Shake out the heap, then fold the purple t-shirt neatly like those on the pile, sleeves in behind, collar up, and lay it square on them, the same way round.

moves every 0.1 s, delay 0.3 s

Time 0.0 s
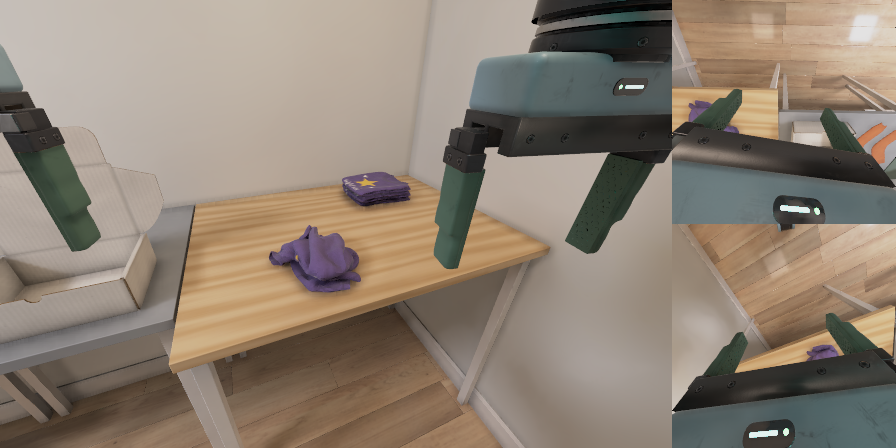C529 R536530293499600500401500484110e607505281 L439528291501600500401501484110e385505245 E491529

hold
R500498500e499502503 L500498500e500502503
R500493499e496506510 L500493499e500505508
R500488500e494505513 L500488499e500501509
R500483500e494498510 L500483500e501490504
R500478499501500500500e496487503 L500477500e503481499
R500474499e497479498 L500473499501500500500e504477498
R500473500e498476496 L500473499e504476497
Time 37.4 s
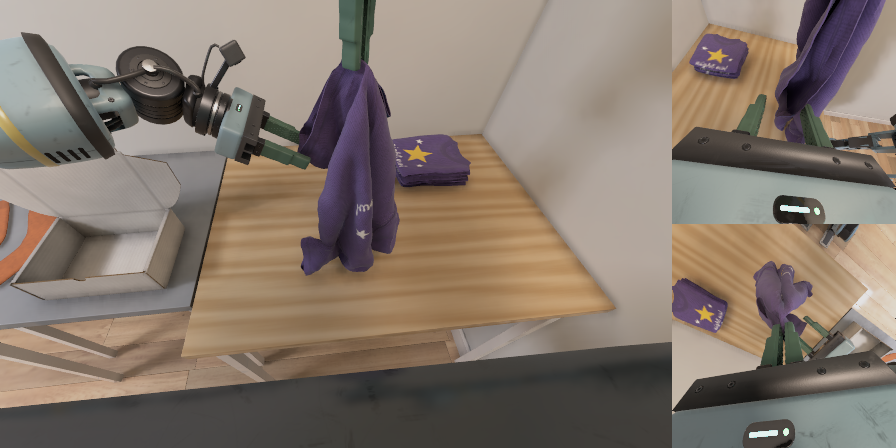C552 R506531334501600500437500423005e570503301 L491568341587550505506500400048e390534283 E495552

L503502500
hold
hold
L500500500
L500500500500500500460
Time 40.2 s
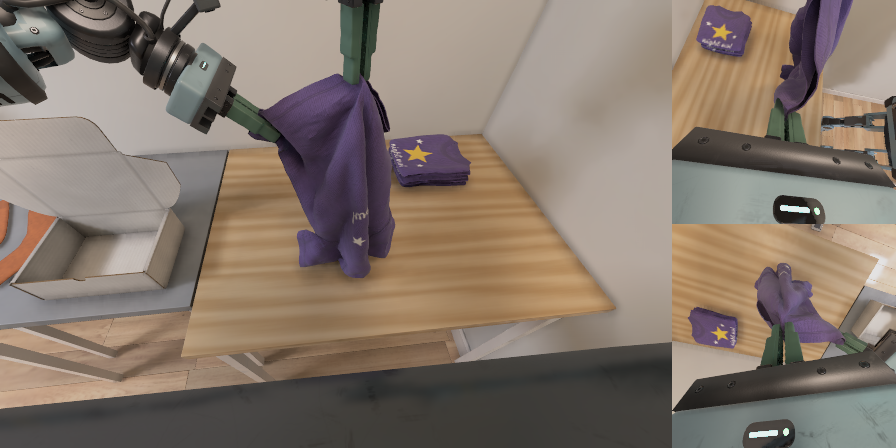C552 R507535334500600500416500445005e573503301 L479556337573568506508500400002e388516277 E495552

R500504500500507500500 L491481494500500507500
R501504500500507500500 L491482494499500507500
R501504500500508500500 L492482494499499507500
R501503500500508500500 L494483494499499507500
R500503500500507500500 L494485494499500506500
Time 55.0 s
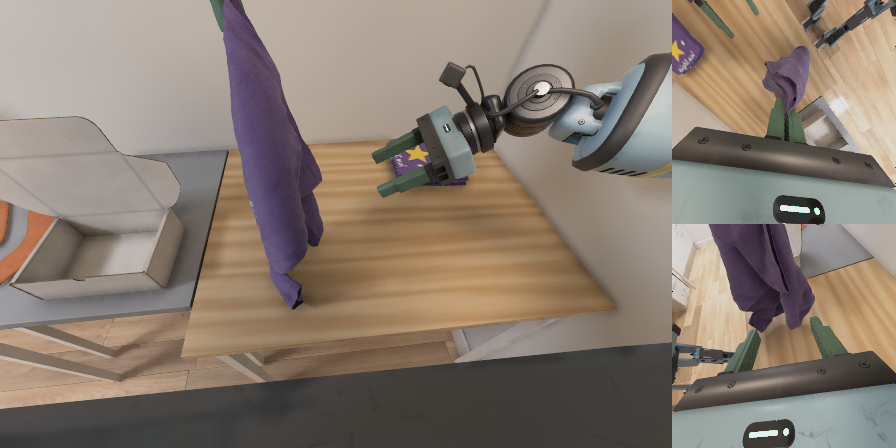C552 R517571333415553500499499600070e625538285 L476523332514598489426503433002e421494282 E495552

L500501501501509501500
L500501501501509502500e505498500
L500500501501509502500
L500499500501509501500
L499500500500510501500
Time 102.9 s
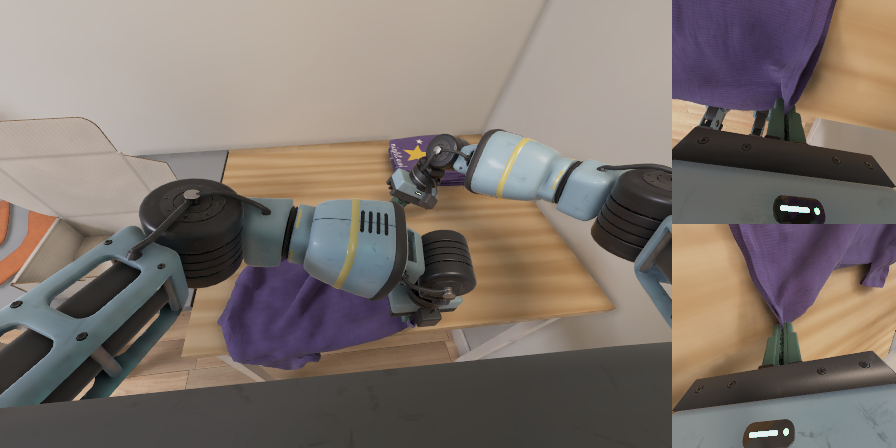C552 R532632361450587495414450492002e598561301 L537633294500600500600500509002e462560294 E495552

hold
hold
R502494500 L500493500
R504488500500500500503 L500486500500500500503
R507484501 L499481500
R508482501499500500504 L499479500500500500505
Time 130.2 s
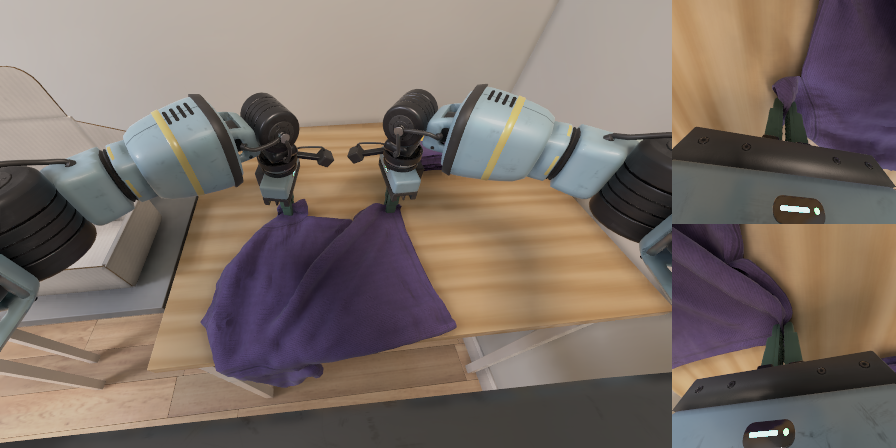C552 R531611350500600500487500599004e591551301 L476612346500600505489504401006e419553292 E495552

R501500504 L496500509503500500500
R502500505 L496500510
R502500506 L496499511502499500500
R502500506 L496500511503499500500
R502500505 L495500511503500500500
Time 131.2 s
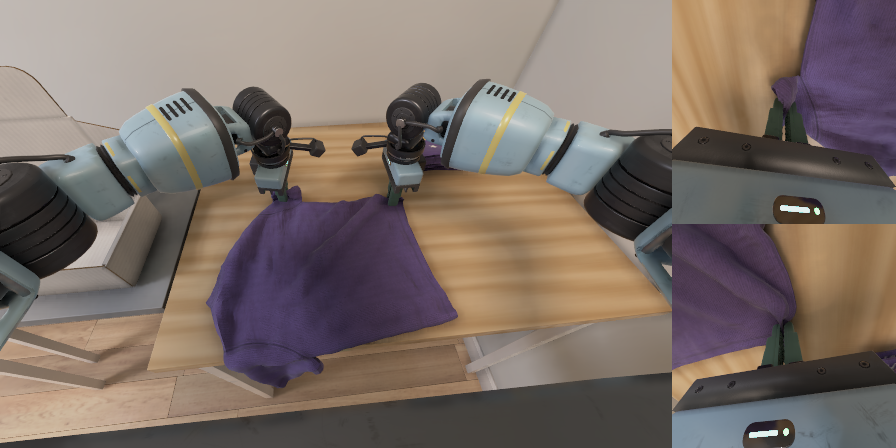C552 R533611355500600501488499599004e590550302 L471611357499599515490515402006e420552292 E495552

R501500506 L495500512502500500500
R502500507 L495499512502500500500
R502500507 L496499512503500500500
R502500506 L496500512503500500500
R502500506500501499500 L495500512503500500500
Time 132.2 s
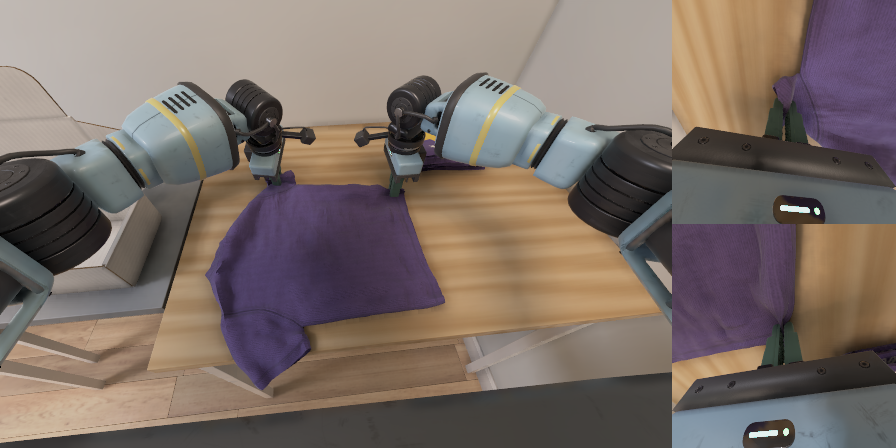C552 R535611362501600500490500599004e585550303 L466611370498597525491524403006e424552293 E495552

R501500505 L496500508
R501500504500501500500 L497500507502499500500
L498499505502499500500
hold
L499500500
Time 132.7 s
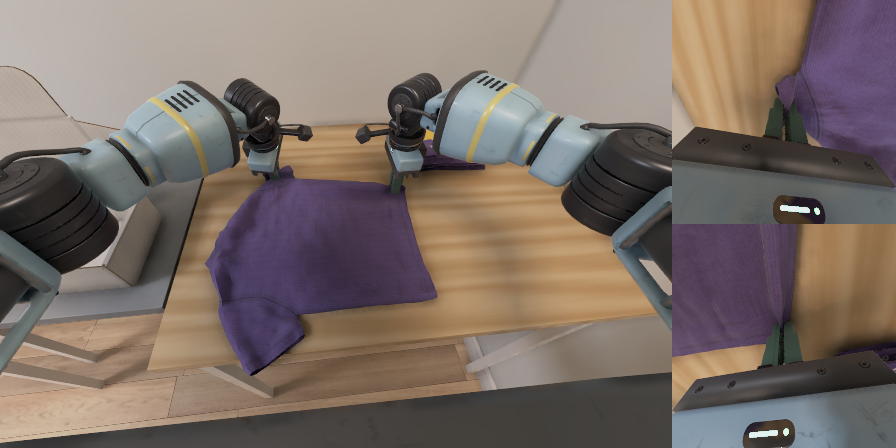C552 R536611364501600500490500600004e583550304 L464611375497596529491528405006e426552293 E495552

hold
R501500500501500500500 L500500500
R500499500502500500500 L500497499501500500500
R500497500503500500500 L501493498501499500500
R499496500503500501500 L500489496501499500500
R499495500503500501500 L501487495502499500500
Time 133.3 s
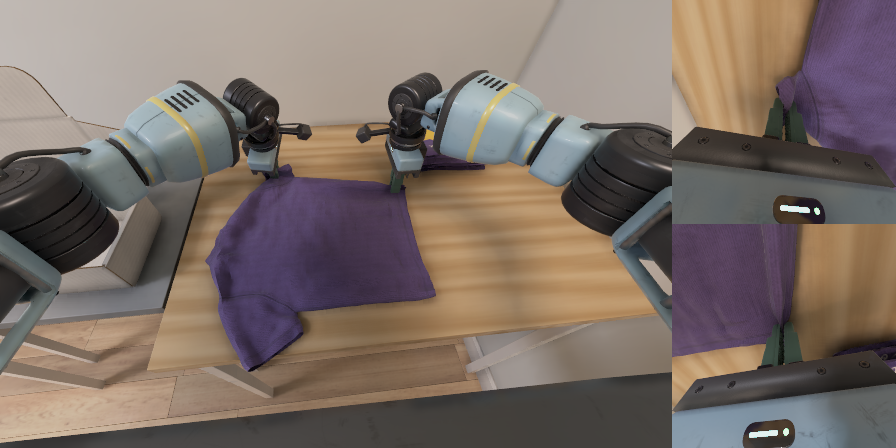C552 R536611365500600501491499600004e583550304 L464611376497595530492530405006e426552293 E495552

R500495500503500500500 L501486494502499500500
R500495499504500500500 L501487493501499500500
R500496498504500501500 L502488493501499500500
R500496498503500501500 L501489492501498499500
R500496499504500500500 L501489490502498499500
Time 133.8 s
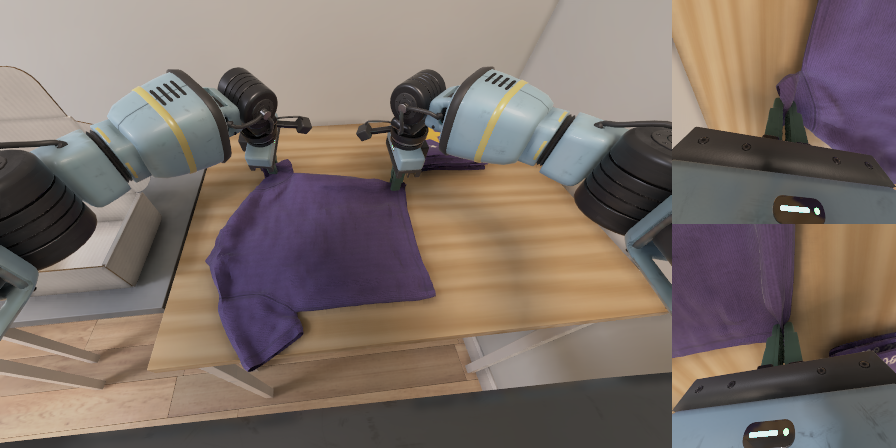C552 R535609365500600506491494599004e587549303 L464605374497594533493533406006e421549293 E495552

R499497499505499500500 L501490489503497499500
R499497498505500501500 L502491487503497499500
R500497497506500501500 L502491485503497499500
R500497497506500501500 L502491484503497499500
R501497497506500500500 L502492483502496499500
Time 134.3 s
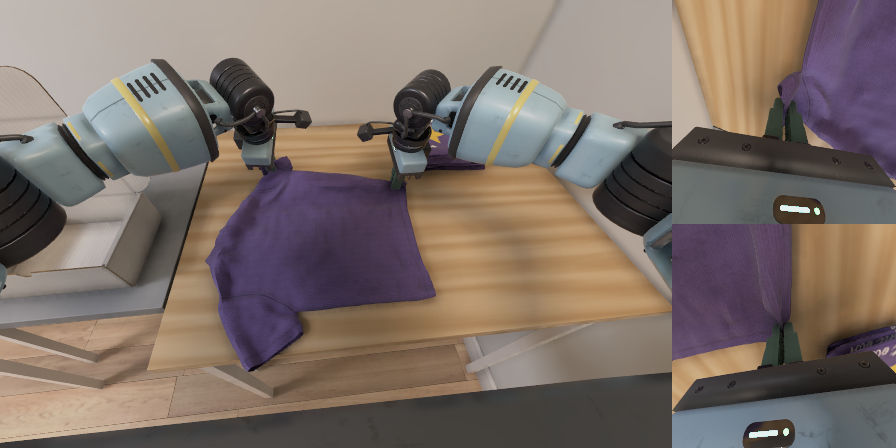C552 R535606364499599515490485598004e591548302 L465598368497593537498537407005e415547292 E495552

R500498496505500500500 L502493482502496499500
R500498496505500501500 L502494482503497499500
R500498496506500501500 L502495483503497499500
R500499496506500500500 L501497484503497498500
R501500497506500500500 L501499484503497498500
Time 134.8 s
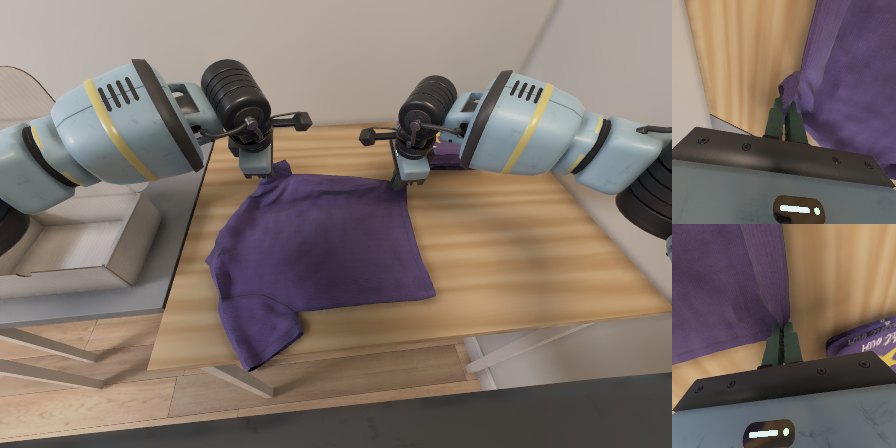C552 R535605362498597525491475596004e597548300 L466594359496591541505541409005e408545289 E495552

R501500497506500500500 L501502484503497499500
R501501496506500501500 L502503484503497499500
R500502496507500501500 L502505484503497499500
R500502495507500500500 L502506484504497499500
R501502495506500500500 L501507484504497499500
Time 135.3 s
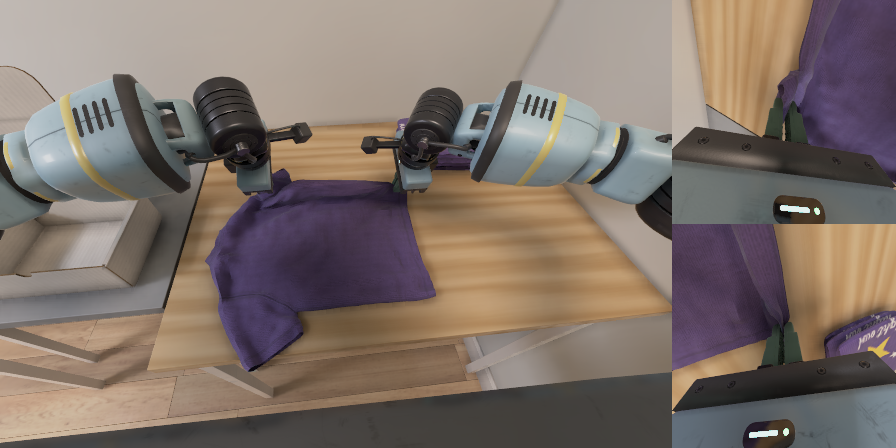C552 R535605360497593536491464593004e601548298 L467593350496588547511547412005e402546286 E495552

R501502496506500501500 L501507485504497499500
R501502497507500501500 L502508486503497498500
R501502497507500501500 L502508488503498498500
R500502496506500501500 L501508489504498499500
R500503496505500500500 L500509489503498499500
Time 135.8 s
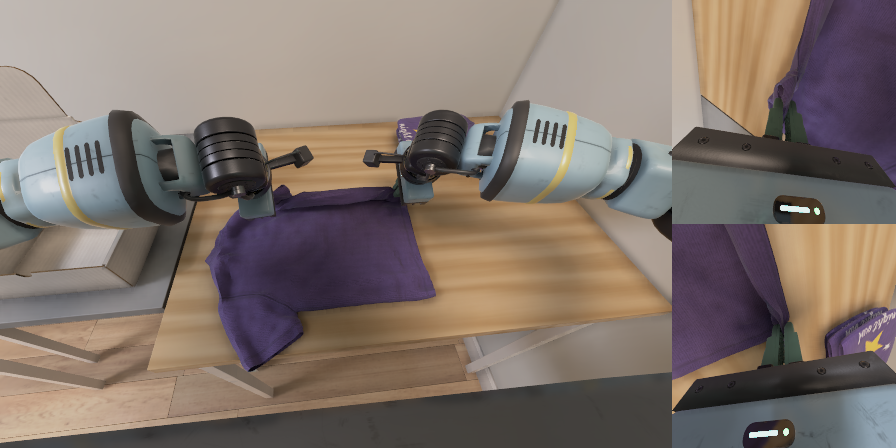C552 R536606357496588547492453588004e606550295 L468596341495585553517553417005e399549284 E495552

R500503496504500500500 L501510490502498499500
R500503497504500500500 L501511491503498499500
R501503497504500500500 L501512491
R501503497504500500500 L500512492502499500500
R501502497503500501500 L500511493503498500500
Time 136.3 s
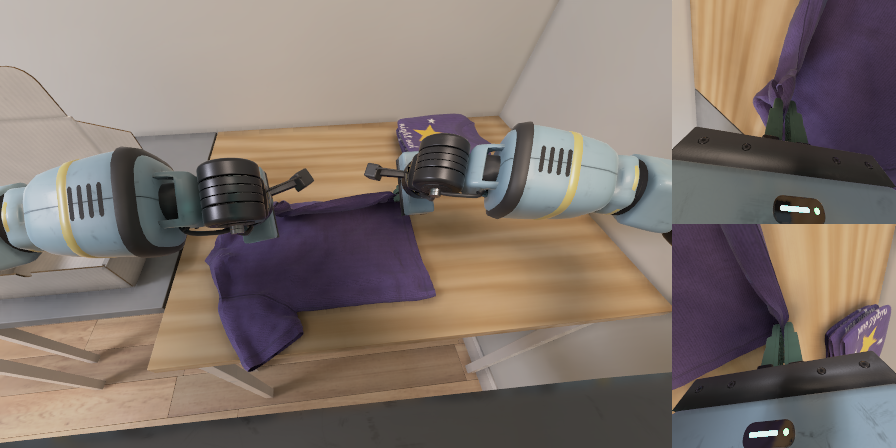C552 R536607355495583555492445583004e609552293 L468601335495582557521557421005e397553283 E495552

R501502498503500501500e503499498 L501510494503498499500
R501501499504500500500 L501508496502499499500
L500505498
R500501500
hold
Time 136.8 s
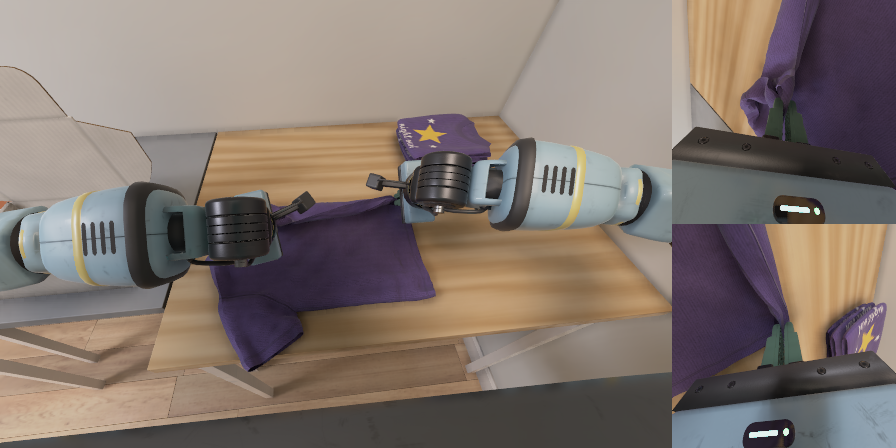C552 R536608354494580560492439579004e610553292 L469607331494579561524561424005e397558281 E495552

hold
hold
R500499499500500500510 L499499500500500500503
R499499498500500500512 L498499499500500500510
R499499498 L498498498
R500498497500500500505 L498498497500500500505
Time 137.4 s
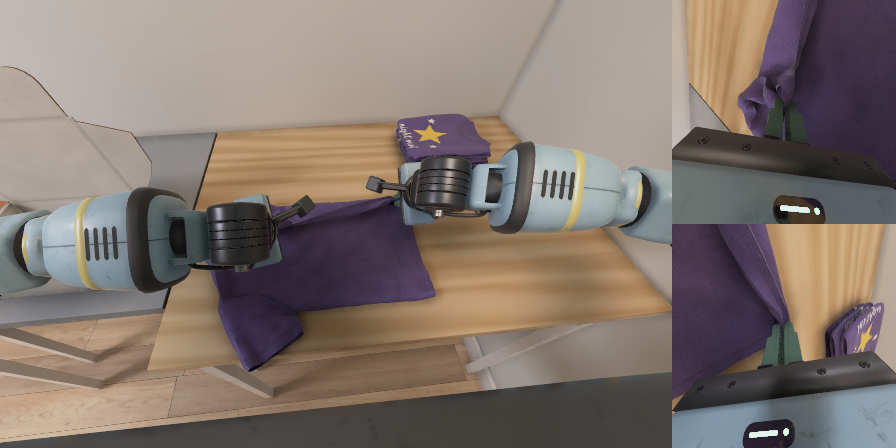C552 R536609354494579561492438578007e611553292 L469608331494579561524561424005e397559281 E495552

R500498495 L498498496
R500498493500500500504 L498498495500500500505
R501499492 L498498493
R502499491500501500505 L498498491500500500504
R501499489 L499499491
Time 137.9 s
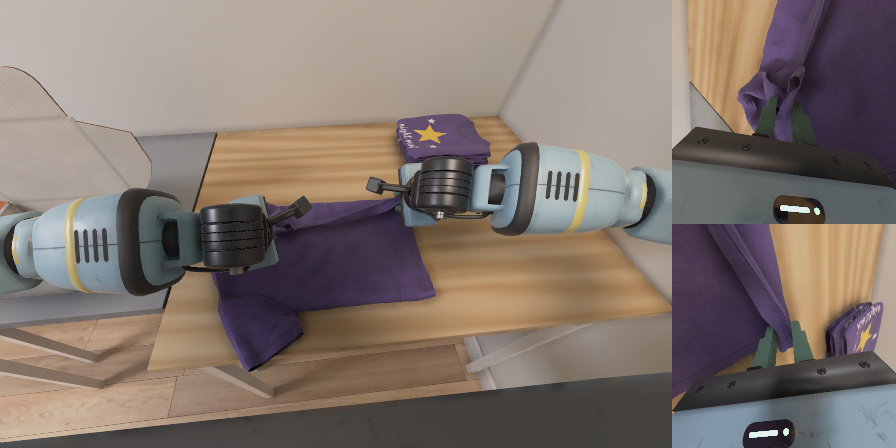C552 R536608352494579561492438578025e611553291 L468607330494579561524561424025e395558280 E495552

R501498489500500500500 L499498490
R501497488498500500500 L499497489498500500500
R501496487496500500503 L499496488496500500503e498494500
R502495486496500500500 L500495487495501500500e499492501
R502494485495500499500 L500494486495501500500
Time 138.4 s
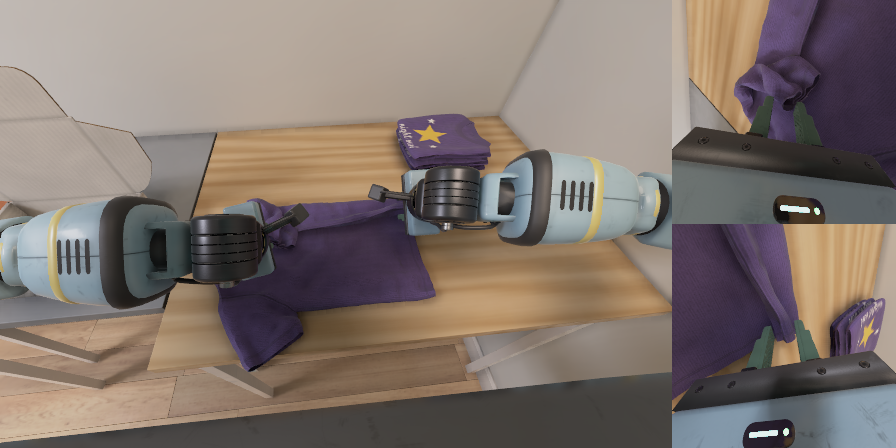C552 R537607346495579561493439579030e613553290 L467606324494579561524560424029e394558279 E495552

R502493485495500499500 L500492485496501500500
R502491486495500500503 L500491486496501500503
R502491486495500500500 L500491488495501501500
R502491487495500499500 L500491490494501501500
R502491487493500499500 L500490491493501500500
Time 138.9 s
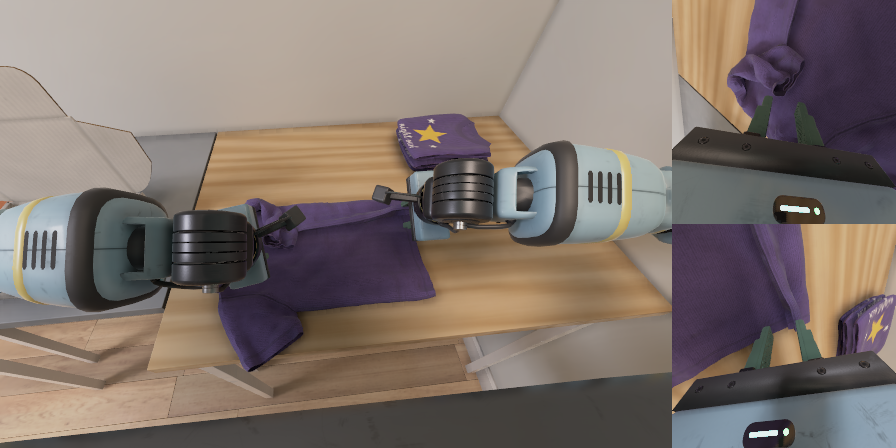C552 R538604338495584554492446584036e615551289 L467602317495584554523554419035e392555279 E495552

R503490488492500499503 L498489492492501499503
R503488488491500499500e502488500 L498488493490501499500
R503487488490500499500e500487501 L498487493490501500500
R503486488490500499500 L497485493491501500500
R504486488490500499503 L497485493491501499503
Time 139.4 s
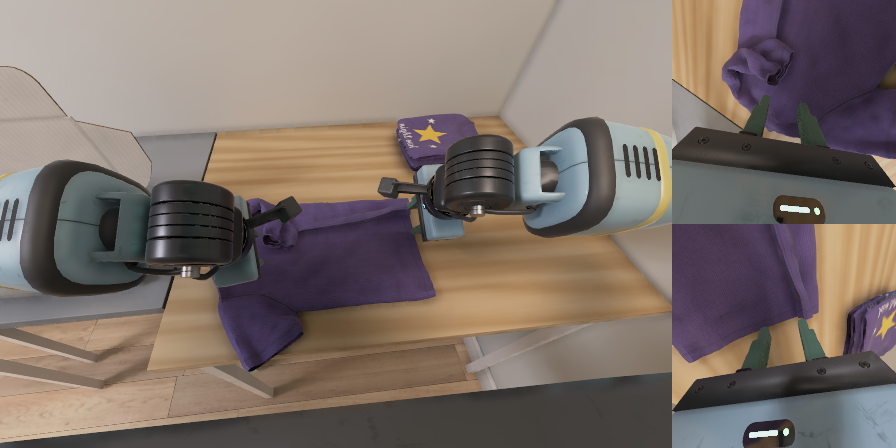C552 R539598331496590543492456590039e616547289 L466597312497590543521543412038e392552279 E495552

R504485489490500499500 L497484494490501499500
R504486490491500499500 L497485494490501500500
R504487491491500499500 L498486495490501500500
R503488492490500499503 L498487495491501500503
R502489493490500499500 L498488496491501499500
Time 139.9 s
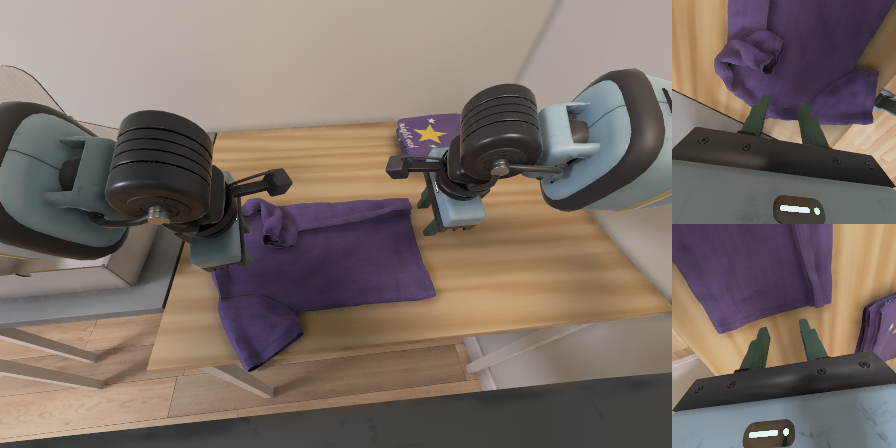C552 R541590324498597526491474596042e617541289 L465588308498597526520526405041e391547279 E495552

R502492494491500499500 L498491497491501499500
R502495497 L499495498494500500500
R501498499498500500500 L500498499
L500500500500500500500
hold
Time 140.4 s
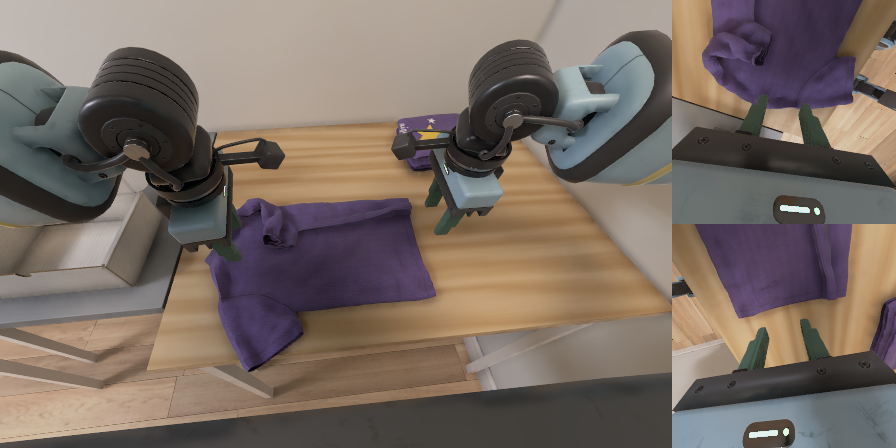C552 R542584320499600509491491599045e616538289 L464582306499600509518509402044e391543280 E495552

R499501502500500500494 L500501502
R498503508500500501500 L504502508499500501500
R498504515499500503493 L508505514499500501497
R497506521498500503500 L511507520499500501500
R496507525498500503493 L512509523498500501500
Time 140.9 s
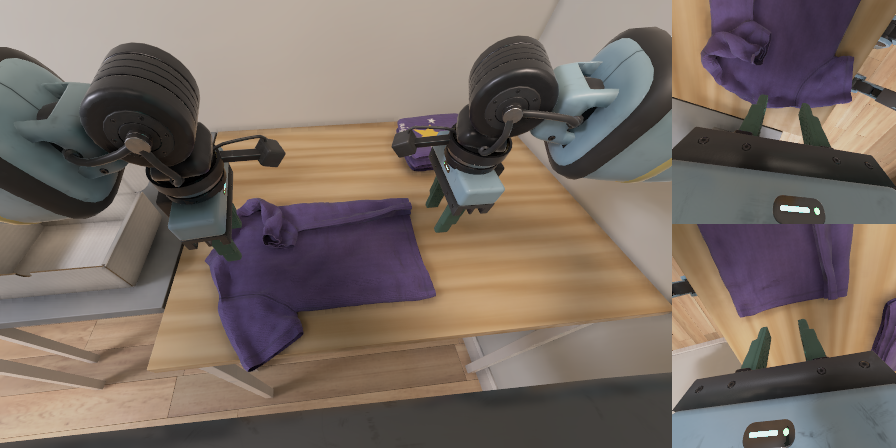C552 R542584321499600508491491599039e615538290 L464582306499600509518509402044e392543280 E495552

R495508527498500503500 L513510525
R496508528498500503494e489502507 L514511526499500500496
R496510528498500503500 L514512526499500500500
R495510527499500504493 L514513525498500501500
R496512526499500503500 L513514525
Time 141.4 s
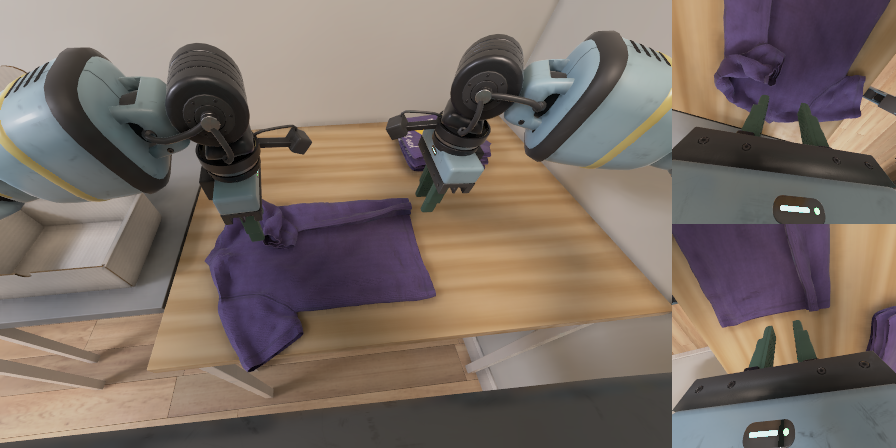C552 R540588334493600505491495599020e612541292 L470587318497600505518506402037e400545285 E495552

R496511525499500503496 L512513523499500501496
R496511521498500503500 L510513520
R497510517498500503493 L509513516499500501500
R497510512499499503500 L506513511498500501500
R498511508499500503500 L504513507
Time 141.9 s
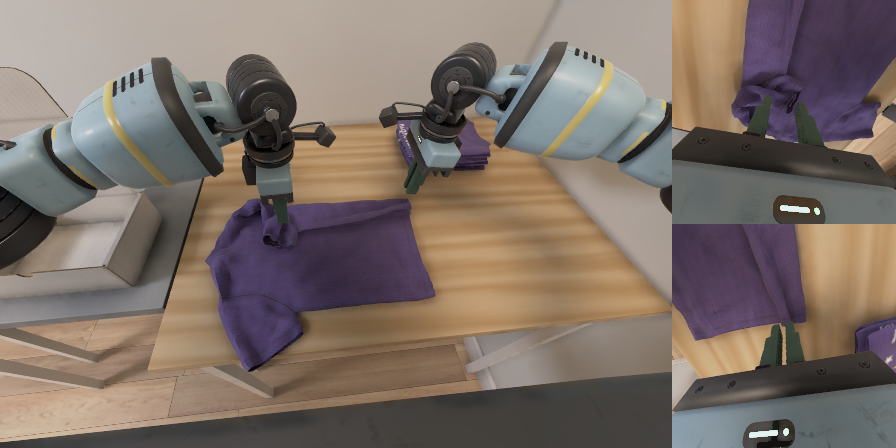C552 R538594347488599502491497600007e604544297 L477594330496600502518503402033e413547291 E495552

R499512504 L502514504
R500513501500500501500 L501515501
R500514499 L500516500
R501514500 L499517500
R500514500 L499516500
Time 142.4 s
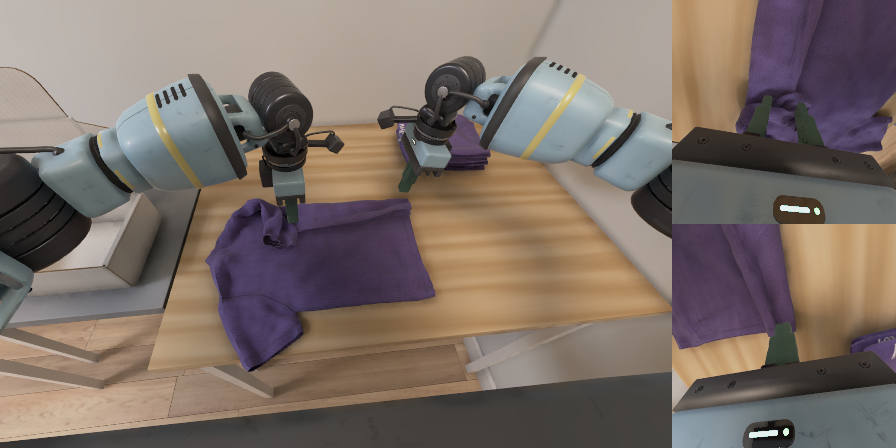C552 R537600353483599499491500600000e600548298 L480602336495600500518501402033e419550292 E495552

R500513500 L499514500
R500510500 L500511500
R500507499 L500508500
R500505498 L499504499500499499500
R500503498 L498501499500498498500
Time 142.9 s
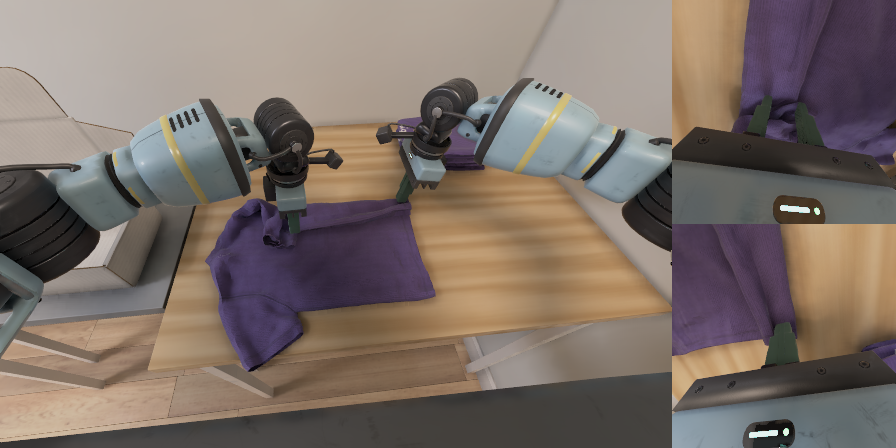C552 R537607353483598499491500600000e600551298 L480610336495600500518501402033e419554292 E495552

R500502496 L496500498500497498497
R501501494 L495500497500497498500
R501501493 L493500497500497498500
R501501492 L492500496500497498500
R501501490 L490500495500497498500
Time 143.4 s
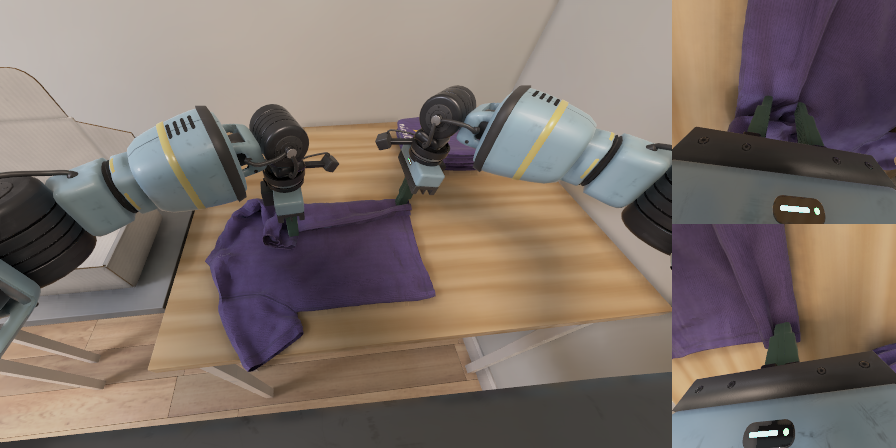C552 R537610352483598499491500600000e601553297 L478612335497600500521500402030e417556291 E495552

R501501490 L489500495500497498500
R501501490 L488500495500497498500
R501501490 L487501494500497498500
R501500490 L486501493500497498500
R501500491 L486500493500497498500
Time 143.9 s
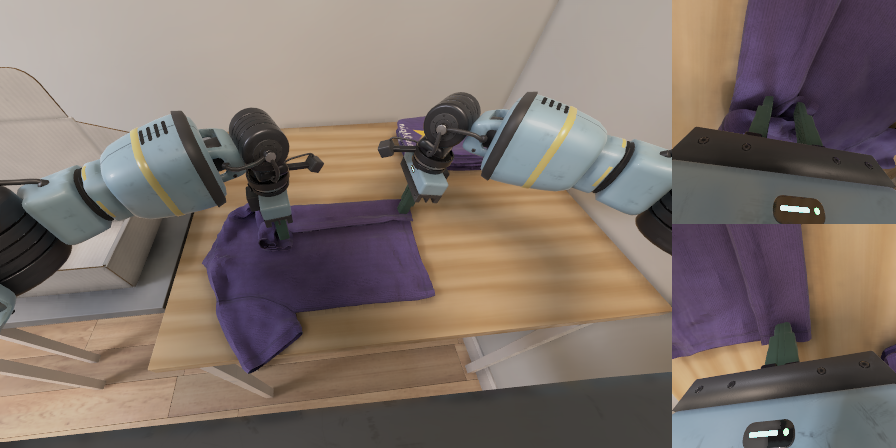C552 R538610347483598499491500600000e604553296 L473612333501600500527500404030e410557289 E495552

R500501492 L485500493499497498500
R500501493 L485500493499497498500
R501501493 L485500493500497499500
R501501492e505497498 L485500493500497499500
R501501492 L485500492500497498500e483498490
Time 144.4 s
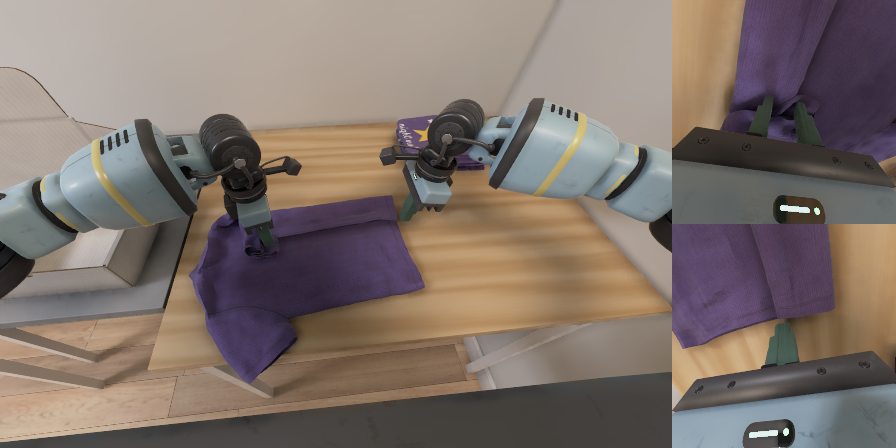C552 R538611342482598499491500600000e607553294 L465612329505600500532498405030e401558284 E495552

R500500493 L485500492500497498500
R501501493 L486500493500497498500
R501502493 L487501493500497498500
R501501493 L487500493500497498500
R500500493 L488500493500497498500
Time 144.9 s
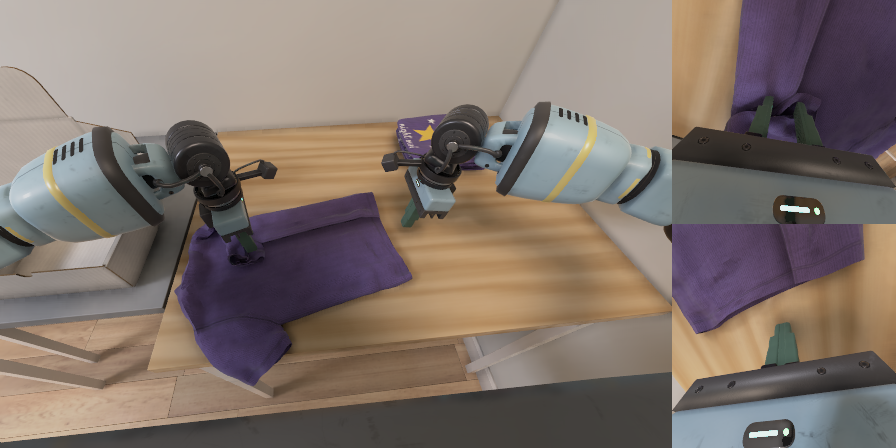C552 R538611338482598499491500600000e610552292 L457612325508600500538497407030e392557279 E495552

R501500493 L489500494500497498500
R501500493 L490500494500497498500
R501500493 L492500494500497498500
R500500493 L493500495
R501498492 L494497496500499499500
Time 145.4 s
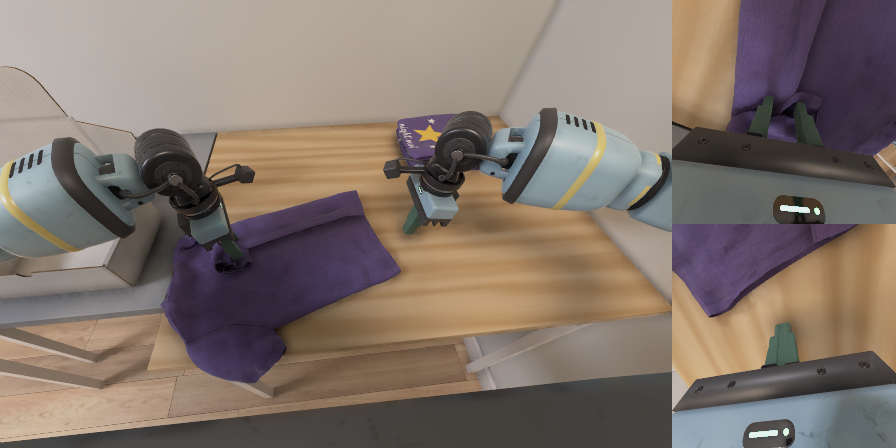C552 R539611334482598499491500600000e612553291 L451612322512599501543496410030e385558273 E495552

R501494492 L495494496
R501489492 L495489495
R501485492 L495484495
R500483492 L495482496
R500483493 L496482496
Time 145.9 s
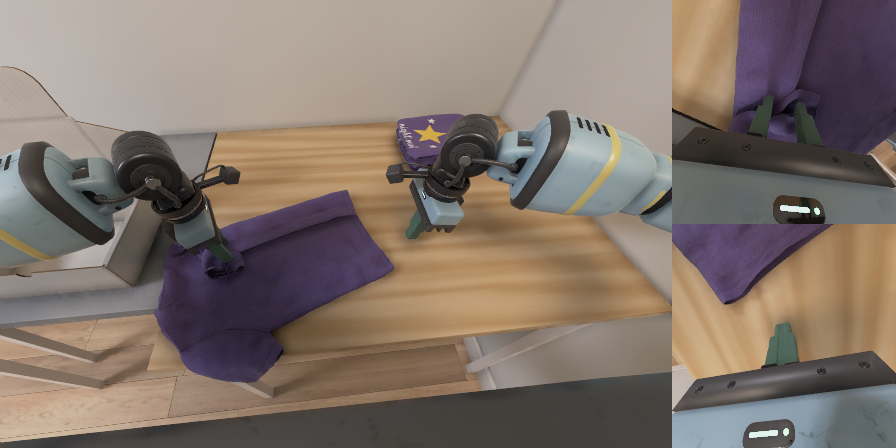C552 R539610330483598499491500600000e614552289 L447610319514599502545495411030e381558269 E495552

R501484494 L497485497
R501487495 L498488498
R500493497 L499492499
hold
hold
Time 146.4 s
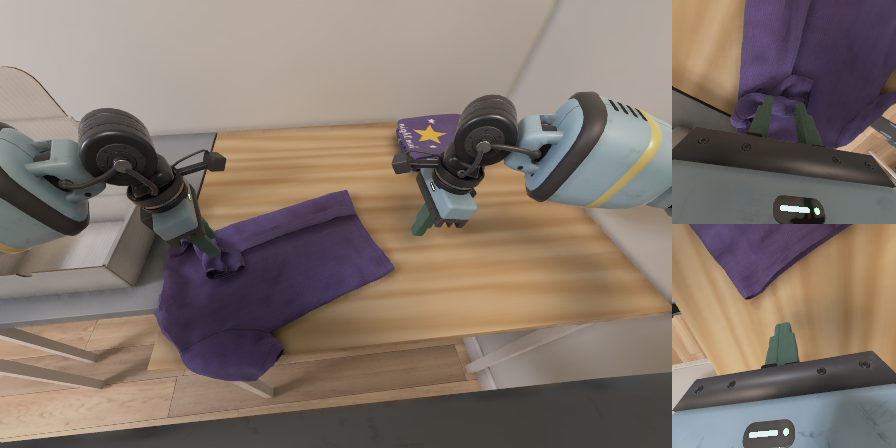C552 R540602326482598499491500600000e617549288 L445602317514599502545495411030e378554267 E495552

hold
hold
R489500508500497500510 L503501503
R477500517500493500500 L506501508
R468501523500492501500 L507501511501500501500
R464501525500492501503 L507501512501501501500
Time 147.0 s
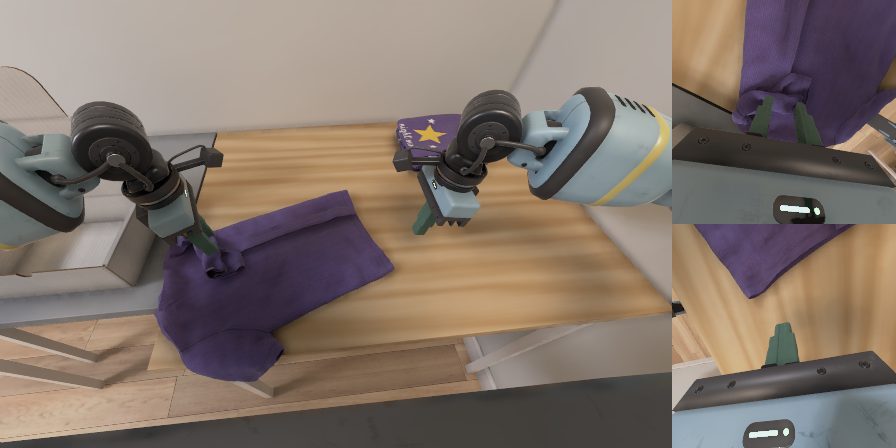C552 R540600325482598499491500600000e617548288 L445600317514599502545495411030e378553267 E495552

R462502526500493501500e459499521 L508501513501501500500
R461502528500493501504 L509501513501500500497
R461502528500492501500 L509502513501500500500
R462502526500492501505 L508502513501501500500
R467502522501493500500 L507502511502501500500
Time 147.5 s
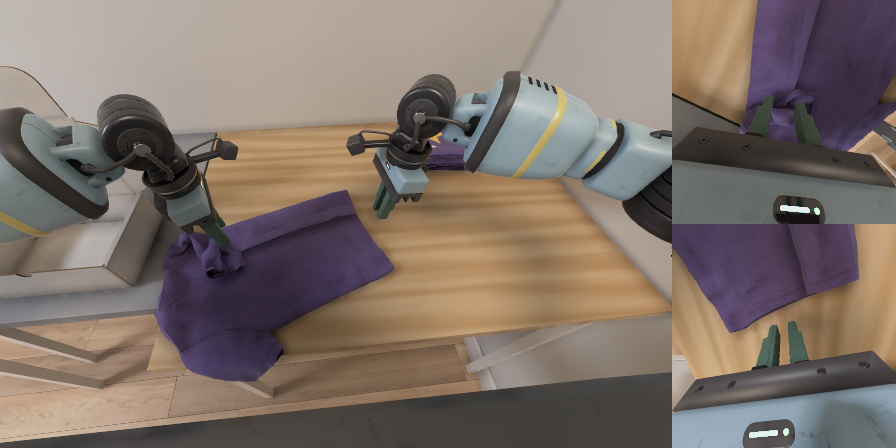C552 R520600339482598495476500597017e599549299 L449600323513599503544497410030e382553272 E495552

R472502519501493501504 L506502509
R480503514500492501500 L505503507
R488504510500493501500 L503504505501501501500
R494505505501496501500 L502506502
R498507501 L501507500
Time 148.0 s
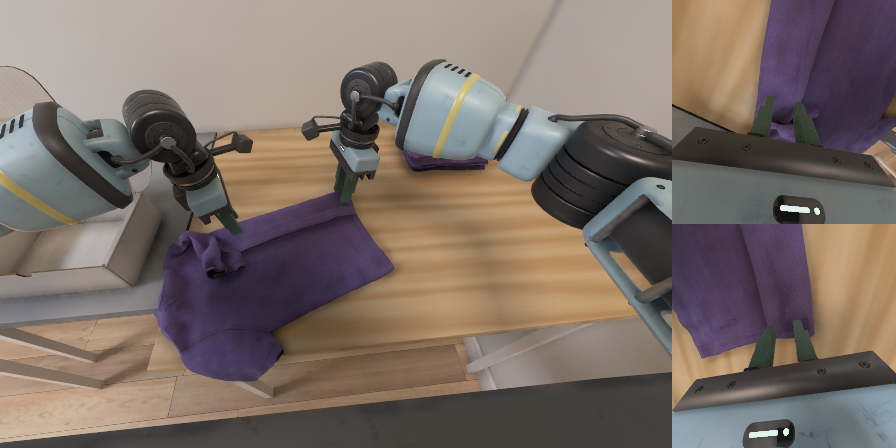C552 R503601351481598492462500593026e574549305 L453601329513599505544498410027e388554276 E495552

R500510499 L500511500
R500513500 L499514500e500504499
R501514500 L500515500e500504499
R500514500 L500514500e500504499
R500513500 L500513500
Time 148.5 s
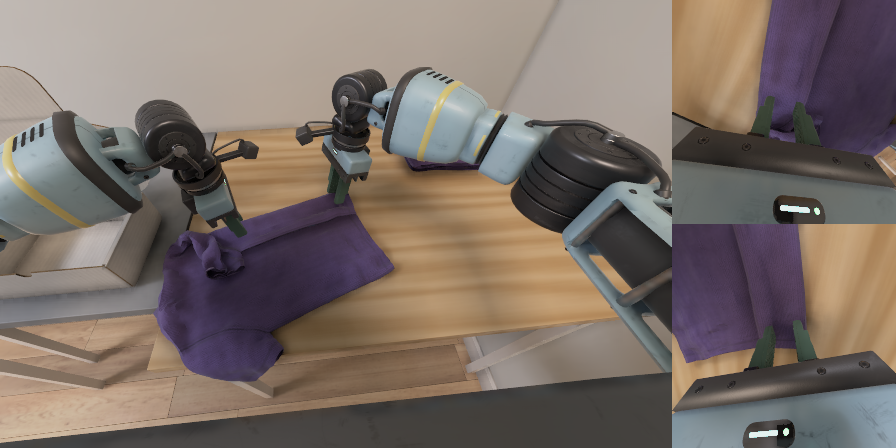C552 R500605353481598492457499590026e569550306 L454606330512599505543500410027e389556277 E495552

R500510500 L500510500
L500506500
R500502500 L500502500500500500497
hold
hold
